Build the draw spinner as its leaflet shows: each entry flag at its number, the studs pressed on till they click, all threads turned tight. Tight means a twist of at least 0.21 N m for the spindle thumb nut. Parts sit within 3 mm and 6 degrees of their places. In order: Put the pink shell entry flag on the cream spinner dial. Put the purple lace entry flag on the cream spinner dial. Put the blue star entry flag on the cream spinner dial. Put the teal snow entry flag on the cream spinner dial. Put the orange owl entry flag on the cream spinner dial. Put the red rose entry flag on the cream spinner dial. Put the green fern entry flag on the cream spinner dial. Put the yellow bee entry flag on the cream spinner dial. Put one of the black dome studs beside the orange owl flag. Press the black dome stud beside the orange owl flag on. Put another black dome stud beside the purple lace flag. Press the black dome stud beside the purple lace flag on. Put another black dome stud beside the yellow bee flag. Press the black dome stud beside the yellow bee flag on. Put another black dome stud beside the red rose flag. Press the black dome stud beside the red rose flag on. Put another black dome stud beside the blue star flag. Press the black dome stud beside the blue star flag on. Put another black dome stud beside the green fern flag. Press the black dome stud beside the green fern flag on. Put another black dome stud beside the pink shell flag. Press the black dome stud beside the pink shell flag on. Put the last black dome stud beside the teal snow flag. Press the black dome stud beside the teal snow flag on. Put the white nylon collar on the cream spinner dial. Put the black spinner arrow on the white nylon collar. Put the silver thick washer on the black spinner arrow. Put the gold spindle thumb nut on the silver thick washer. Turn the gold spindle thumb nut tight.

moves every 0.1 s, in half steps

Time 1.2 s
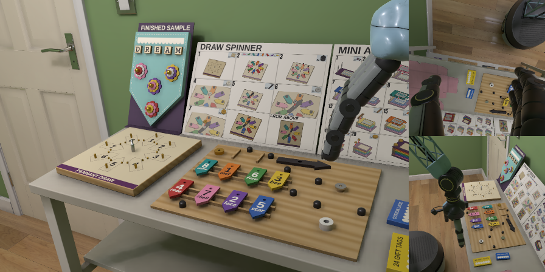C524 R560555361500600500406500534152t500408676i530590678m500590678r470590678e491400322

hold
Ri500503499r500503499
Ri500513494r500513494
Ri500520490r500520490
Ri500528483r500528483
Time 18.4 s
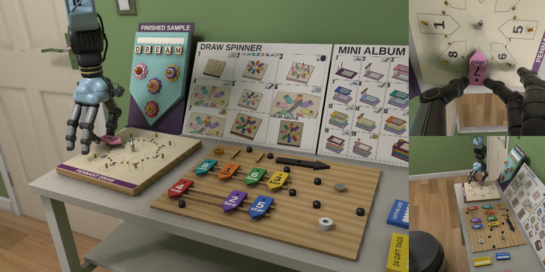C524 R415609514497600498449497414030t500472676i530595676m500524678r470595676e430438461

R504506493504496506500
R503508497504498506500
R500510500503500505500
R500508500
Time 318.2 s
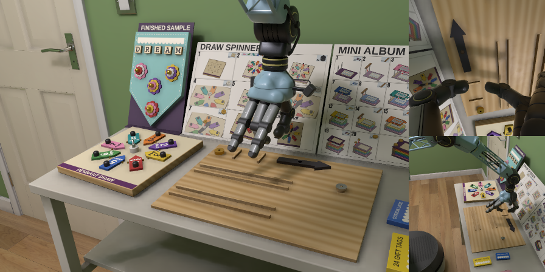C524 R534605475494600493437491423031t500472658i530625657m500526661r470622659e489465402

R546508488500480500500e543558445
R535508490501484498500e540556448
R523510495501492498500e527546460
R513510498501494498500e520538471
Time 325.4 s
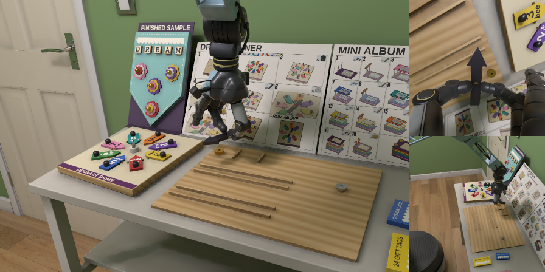C524 R503602484496600508455491589014t500478658i530608670m500516660r470605671e479447405

R436498517500590500500
R436498517500584500500
R436498515500582500500
R436500515500582500500
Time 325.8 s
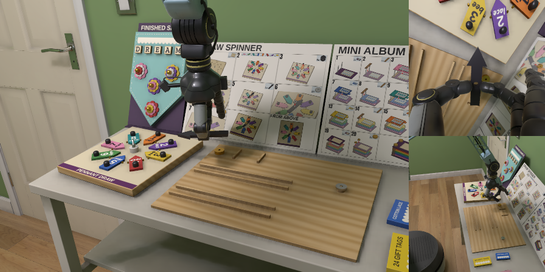C524 R490602487502600509519491598014t500478658i530608670m500516660r470605671e461438420

R436500517500582500500
R436500517500582500500
R438498518500584500500
R438500518499584502500
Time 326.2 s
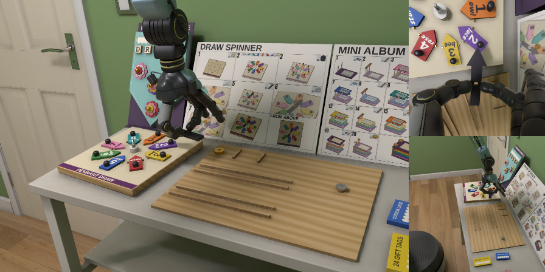C524 R477602490507600506573491567014t500478658i530608670m500516660r470605671e440434434

R436500517499582502500
R436500515500584500500
R436500517498586499500
R435500519498588499500
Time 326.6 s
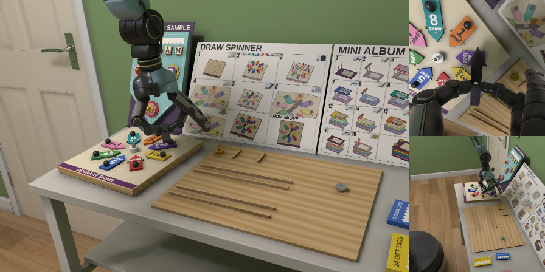C524 R463602493508600501599491510014t500478658i530608670m500516660r470605671e419434444

R435502519500588500500
R436502517500586500500
R436504517500586500500e417520530
R440506516500580500500
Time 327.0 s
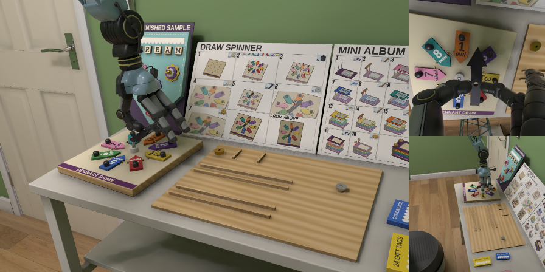C524 R449602497507600496584491447014t500478658i530608670m500516660r470605671e399437452

R450508513500570500500
R463508509500550500500
R477510507500532500500
R491508503499516502500
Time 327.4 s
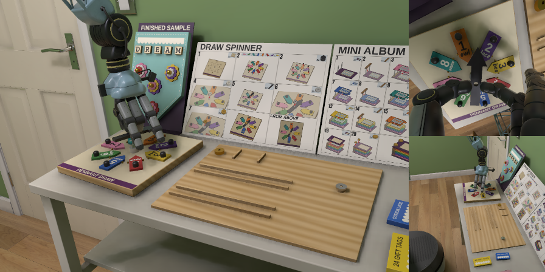C524 R441604499506600493556491418014t500478658i530608670m500516660r470605671e389441455

R496504501
hold
hold
hold
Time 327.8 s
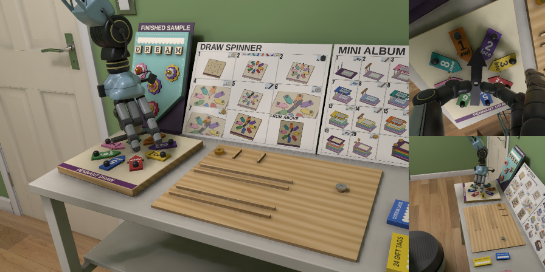C524 R440604499504600493554491417014t500478658i530608670m500516660r470605671e389441456

hold
hold
R501502498500494500500
R501506498500490500500
R501510498
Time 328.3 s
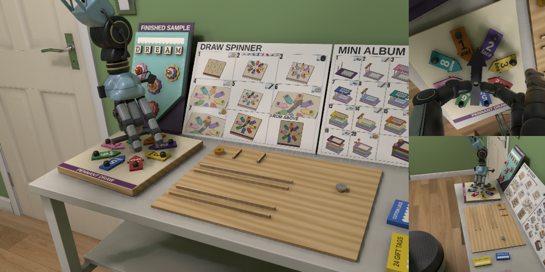C524 R440605499505600493558491419014t500478658i530608670m500516660r470605671e389442456

R501514498
R500516500497500497500
R500518500494500494500
R497518501493500496500
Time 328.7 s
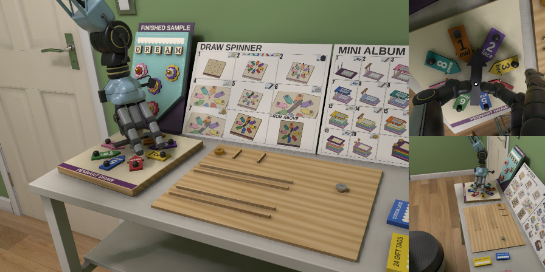C524 R440608499507599491558488419014t500478658i530608670m500516660r470605671e387445458

R499516502
R504512499
R501512498
hold
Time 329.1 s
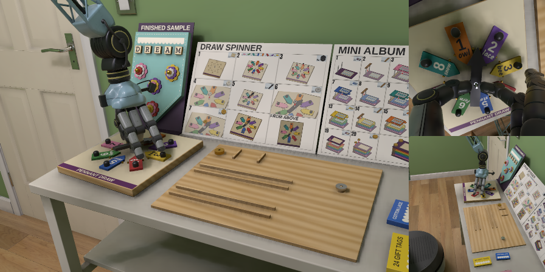C524 R440611499507599489558487420014t500478658i530608670m500516660r470605671e387448460

R500502500
hold
hold
R500502500t500501500m500498499
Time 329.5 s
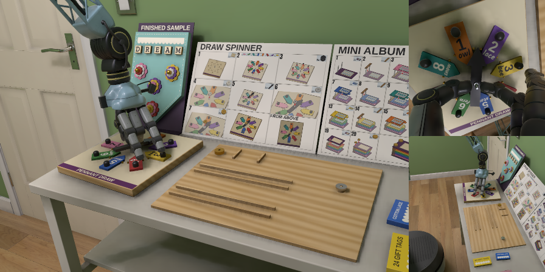C524 R440612499507599489558487420014t500478658i530608670m500516660r470605671e387449460

Rt500499500m500499500
Rm500501500
R500496500
R500484500
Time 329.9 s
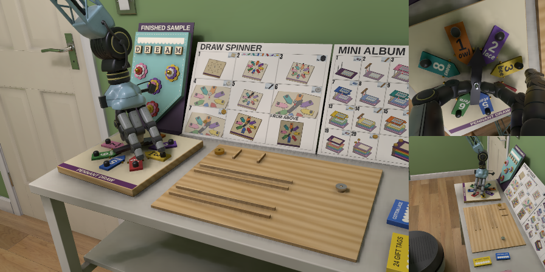C524 R440611499507599489558487420016t500478658i530608670m500517660r470605671e387449460

R505470497500498500500t500497500i500508495m500505500r500509494
R530464485500490500500t500494500i500512491m500508500r500514490
R560466469502482501500t500496500i500511491r500514490
R589476457502474501500i500509492m500504500r500511492
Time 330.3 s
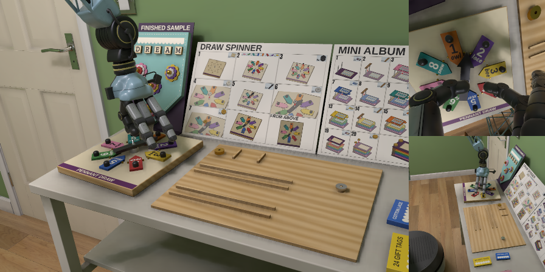C524 R449604495508599491565488425027t500473658i530618662m500524660r470619662e391442456

R605488448502466501500i500507494r500506495
R612494446502464501500r500503497
R615498442499464502500r500503497
R613498442499464502500
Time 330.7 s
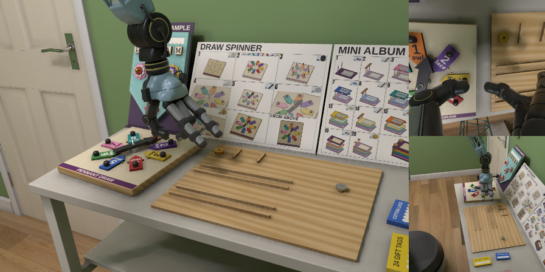C524 R473603483509599493583489446028t500473658i530624657m500524660r470621660e412438450

R613498444502464501500r500505496
R613498442502466501500
R615500443501466503500r500502498
R613500444501464503500
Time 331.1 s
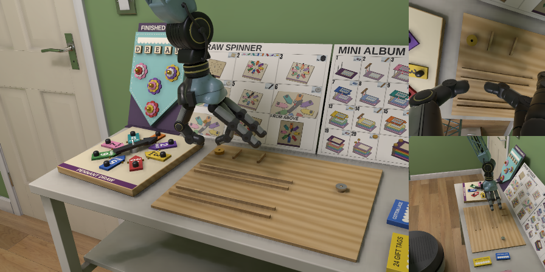C524 R498603472509600497595491470028t500473658i530624657m500524660r470625657e435437440

R613500444502464501500
R613498442500464500500
R615498443499464502500
R615498444501466503500
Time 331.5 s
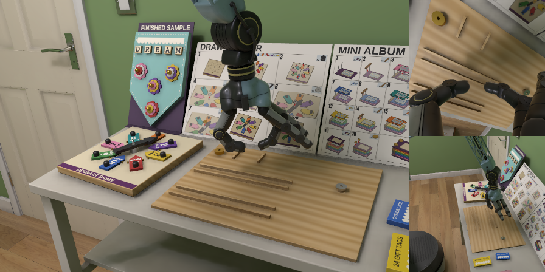C524 R522603460508600499600492498028t500473658i530624657m500524660r470624657e456440426

R613498444502466501500e590522422
R613500444500464500500
R613500444499464502500
R613506444501466503500
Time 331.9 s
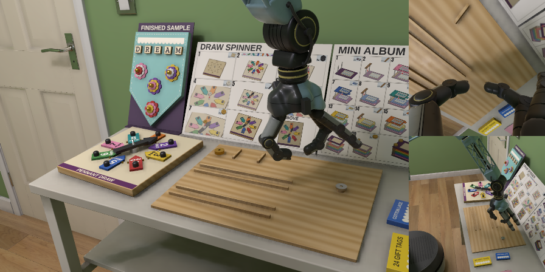C524 R547603448506600501597494524028t500473658i530624657m500524660r470624657e474446410

R610514445502466501500
R593530454500472500500
R569544468500480500500
R537546483500488500500
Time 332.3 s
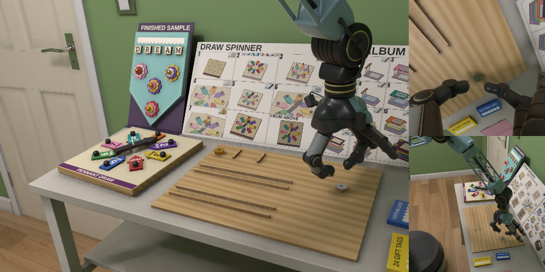C524 R565611439504600502590496542028t500473658i530624657m500525660r470624657e488459399

R515536492501494498500
R503518499
hold
hold
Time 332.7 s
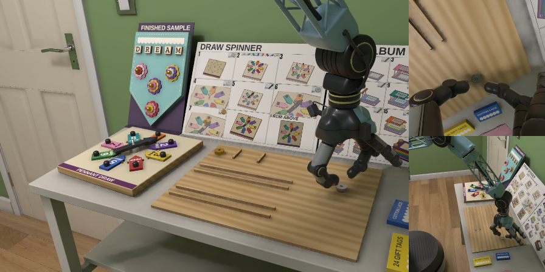C524 R566614439505600502590495544028t500473658i530624657m500524660r470624657e490463398

hold
hold
R499508504
R501516504
R501520503
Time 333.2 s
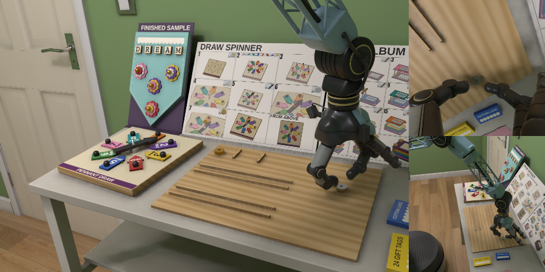C524 R566616439505600502590495544028t500473658i530624657m500524660r470624657e490465399

R502516501t500502500m500498500
R498514499t500502499i500499501m500498499r500499501
R498510499t500503499i500493506m500495498r500494505
Rt500500499i500501500m500499500r500500499
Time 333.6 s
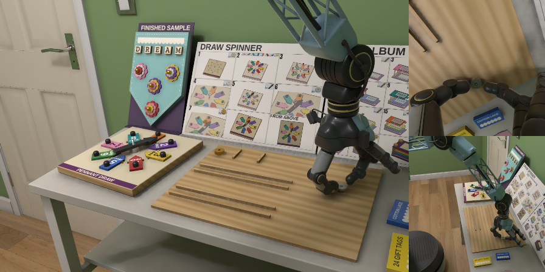C524 R566619439505600502590495544024t500475657i530623659m500522659r470623659e491467399

R500500500t500501499i500499501m500497499r500499501
Rt500500501i500504497m500500501r500504497
Rt500504501m500497501
Rm500496501
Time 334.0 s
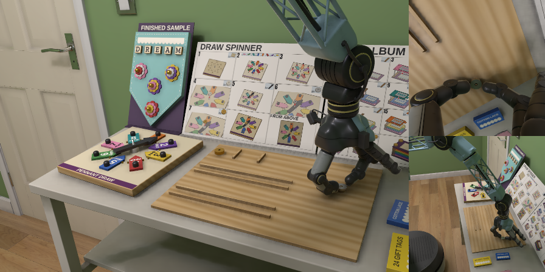C524 R566619439505600502590494544021t500476658i530624657m500520660r470625657e491467399

Rt500505500
Rt500504500m500495500
Rt500499500m500499500
Rt500501499i500498502m500496498r500498502
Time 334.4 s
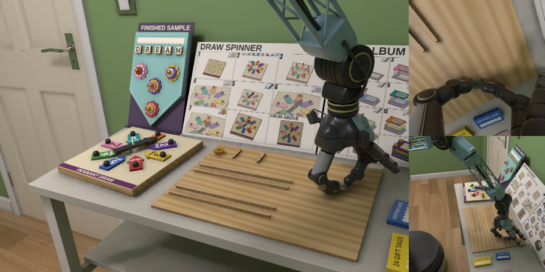C524 R566619439505600502590494544016t500478658i530625657m500518661r470625657e491467399

Rt500502498i500494505m500495497r500494505
Rt500503498i500492507m500494497r500491507
Ri500492506r500492507
Ri500492506r500492506
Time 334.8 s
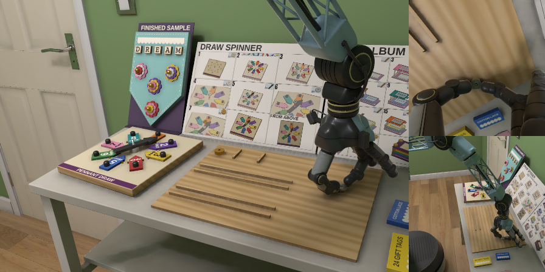C524 R566619439505600502590494544016t500478658i530616664m500517660r470616664e491467399

Ri500493505r500492506
Ri500492505
Ri500493505r500495503
R500498500i500494504
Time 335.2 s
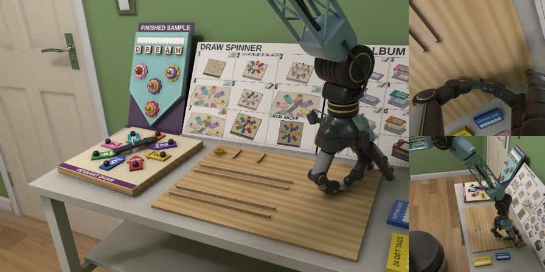C524 R566619439505600502590494544016t500478658i530608670m500517660r470608670e491467399

R500494500i500495503r500498501
R500490500i500498501r500496502
R500488500
R497480501i500499500r500496502
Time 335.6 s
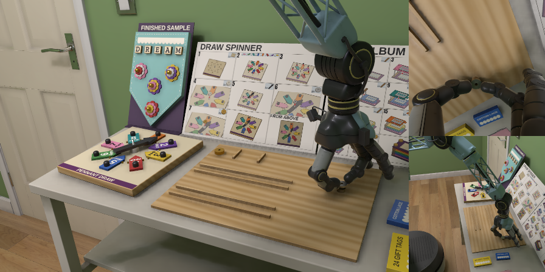C524 R566617439505600502590494544016t500478658i530604672m500517660r470604672e490466399

R495468503r500496502
R480446508500494500500i500498501
R460432519500488500500i500497501
R430440534500478500500
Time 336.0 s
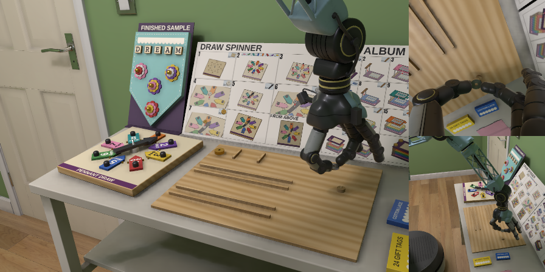C524 R560605442505600503587494549016t500478658i530601673m500517660r470601673e486456399

R404458549497470501500
R392478556497466501500
R389492557499464502500
R385500556499464502500
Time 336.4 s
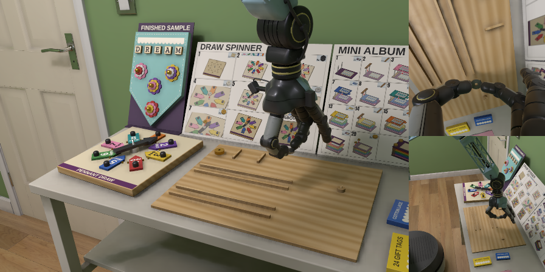C524 R537601454504600504571494570016t500478658i530600673m500517660r470601674e477444404

R385500556499464502500
R387500556500464500500
R387500556500464500500
R387500558499464502500e464480528
